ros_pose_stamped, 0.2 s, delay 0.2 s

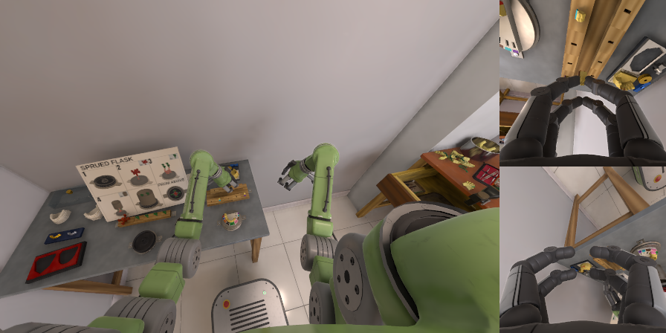R 510 -276 143, 32 32 -89, -76 65 -4, 19, tips 19 -17 130, 18 17 131, -18 17 131, -18 -17 131. L 568 -41 94, 11 -40 -91, 97 25 1, 3, tips 18 8 147, 18 -10 146, -18 -6 145, -18 6 145. Base. Camera 109 -19 779, 62 -15 -77, -23 -97 0
right_pose: {position: {x: 0.5096, y: -0.2764, z: 0.1427}, orientation: {x: -0.411, y: 0.881, z: 0.081, w: 0.220}}
right_gripper: {position: 0.0188}
right_thumb: {thumb_x: 0.0189, thumb_y: -0.0174, thumb_z: 0.1303}
right_index: {index_x: 0.0184, index_y: 0.0174, index_z: 0.1307}
right_middle: {middle_x: -0.0184, middle_y: 0.0172, middle_z: 0.1306}
right_ring: {ring_x: -0.0184, ring_y: -0.0172, ring_z: 0.1306}
left_pose: {position: {x: 0.5679, y: -0.0408, z: 0.0944}, orientation: {x: 0.600, y: 0.771, z: -0.128, w: 0.171}}
left_gripper: {position: 0.0029}
left_thumb: {thumb_x: 0.0184, thumb_y: 0.0085, thumb_z: 0.1466}
left_index: {index_x: 0.0184, index_y: -0.0104, index_z: 0.1462}
left_middle: {middle_x: -0.0184, middle_y: -0.0058, middle_z: 0.1454}
left_ring: {ring_x: -0.0184, ring_y: 0.0058, ring_z: 0.1454}
base: {forward: 0.0000, left: 0.0000, turn_left: 0.000}

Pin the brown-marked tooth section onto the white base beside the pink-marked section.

right_pose: {position: {x: 0.5095, y: -0.2763, z: 0.1428}, orientation: {x: -0.411, y: 0.881, z: 0.080, w: 0.220}}
right_gripper: {position: 0.0187}
right_thumb: {thumb_x: 0.0189, thumb_y: -0.0179, thumb_z: 0.1303}
right_index: {index_x: 0.0184, index_y: 0.0175, index_z: 0.1308}
right_middle: {middle_x: -0.0184, middle_y: 0.0170, middle_z: 0.1307}
right_ring: {ring_x: -0.0184, ring_y: -0.0169, ring_z: 0.1306}
left_pose: {position: {x: 0.5084, y: -0.0366, z: 0.0992}, orientation: {x: 0.470, y: 0.856, z: -0.100, w: 0.188}}
left_gripper: {position: 0.0000}
left_thumb: {thumb_x: 0.0184, thumb_y: 0.0006, thumb_z: 0.1434}
left_index: {index_x: 0.0184, index_y: 0.0004, index_z: 0.1414}
left_middle: {middle_x: -0.0184, middle_y: 0.0031, middle_z: 0.1415}
left_ring: {ring_x: -0.0184, ring_y: -0.0031, ring_z: 0.1415}
